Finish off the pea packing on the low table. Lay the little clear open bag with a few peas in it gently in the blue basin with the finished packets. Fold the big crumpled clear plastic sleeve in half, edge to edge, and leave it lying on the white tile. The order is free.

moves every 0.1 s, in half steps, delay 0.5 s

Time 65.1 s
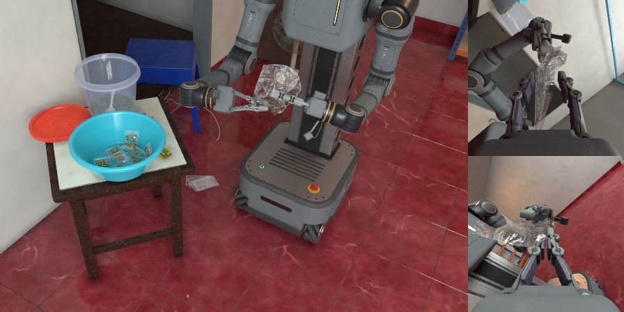C541 R531698533596494474487575435001e517708617 L540690536405485526486444418046e635708591

L502498501500500500462
hold
hold
hold
hold
hold
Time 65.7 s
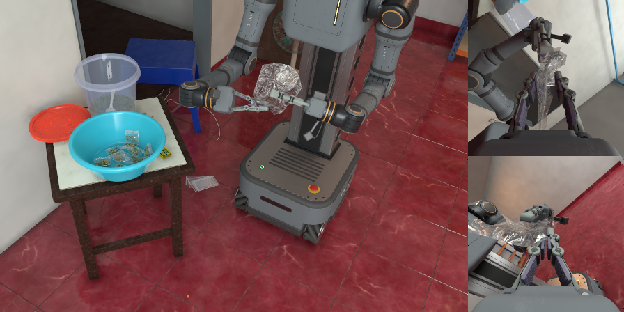C541 R531698533596494474487575435001e517708617 L540690536405485526486444418026e635708591

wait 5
L502500501
hold
hold
hold
R500500500500500500514
R499504497500500500524
R500508493
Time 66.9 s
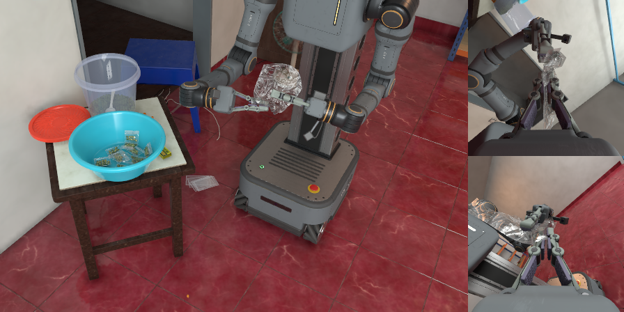C541 R531698533596494474487575435001e517708617 L540690536405485526486444418002e635708591

R496510491 L502498501
R480508497
R461504507
R440502517
R425502523499500502503
R421500527496502502500
